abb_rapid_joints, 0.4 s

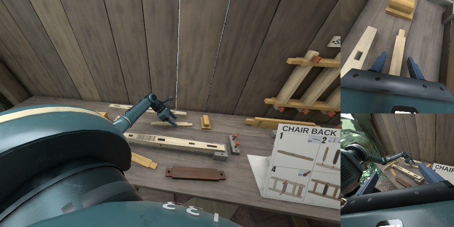R joints 28 36 2 105 -57 86 -43, 415 -180 376, -2 100 -7, 99 1 -10, 110. L joints 24 41 -3 62 77 -74 109, 539 418 38, 43 -51 -75, -77 -64 0, 56. Torso joints 441. Base. Head 42 40. Camera 93 57 579, 57 51 -64, 67 -74 0
T_ROB_R: MoveAbsJ [27.8,36.2,2.4,105.2,-56.6,86.5,-42.5], vmax, fine, tool0;
T_ROB_R: g_MoveTo 110.0;
T_ROB_L: MoveAbsJ [24.1,40.8,-3.4,61.7,77.3,-74.2,108.6], vmax, fine, tool0;
T_ROB_L: g_MoveTo 56.4;
Set_torso [441.1];
Set_base [0.0,0.0,0.0];
Set_head [41.9,40.0];

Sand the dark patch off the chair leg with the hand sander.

T_ROB_L: MoveAbsJ [24.4,39.4,-3.9,59.1,76.7,-72.5,106.3], vmax, fine, tool0;
Set_base [0.0,-0.3,0.0];
